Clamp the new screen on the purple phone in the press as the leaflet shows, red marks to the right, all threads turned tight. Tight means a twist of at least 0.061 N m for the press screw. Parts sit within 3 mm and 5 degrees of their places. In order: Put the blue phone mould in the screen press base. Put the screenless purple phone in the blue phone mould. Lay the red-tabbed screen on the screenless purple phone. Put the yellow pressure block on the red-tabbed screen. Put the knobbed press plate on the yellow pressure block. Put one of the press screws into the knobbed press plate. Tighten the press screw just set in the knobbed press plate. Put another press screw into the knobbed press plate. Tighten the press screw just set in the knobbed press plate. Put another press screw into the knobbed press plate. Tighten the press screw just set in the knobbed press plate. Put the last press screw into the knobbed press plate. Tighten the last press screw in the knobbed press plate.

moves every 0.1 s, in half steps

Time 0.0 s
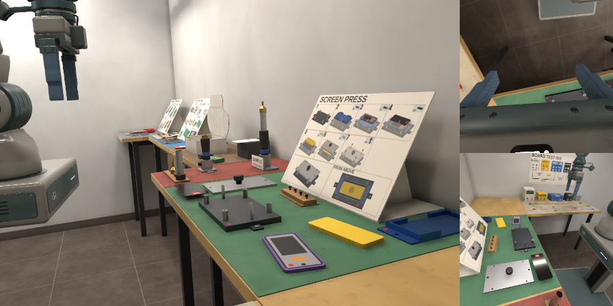C509 R426497415499600500481500598110e357403456

hold
B505500496
B518500487
B534499475
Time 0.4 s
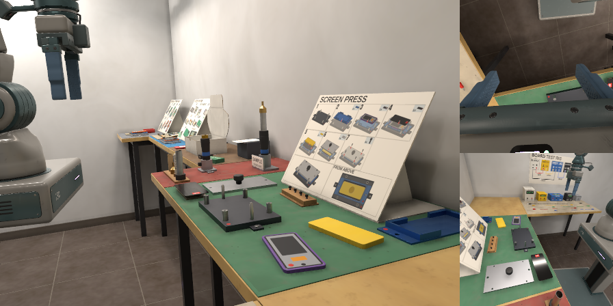C509 R430497414500600500483500599110e360403457

B546499466
B550498463
R499500498 B547498466
B538499473
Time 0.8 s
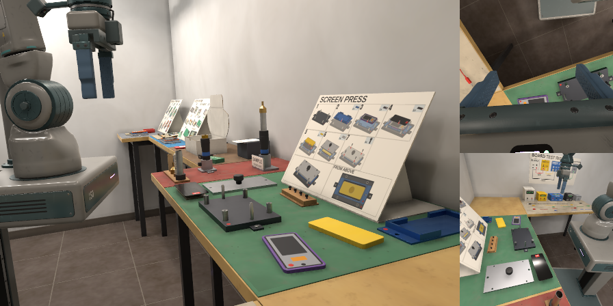C509 R445497409499600500494500600110e380403459

B523500486
R498498501
R496498501
hold
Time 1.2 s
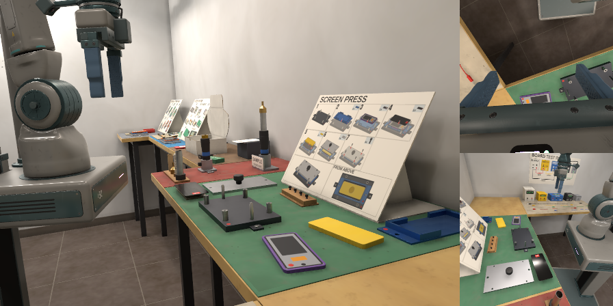C509 R448497408499600500496500600110e386403459

hold
hold
hold
hold
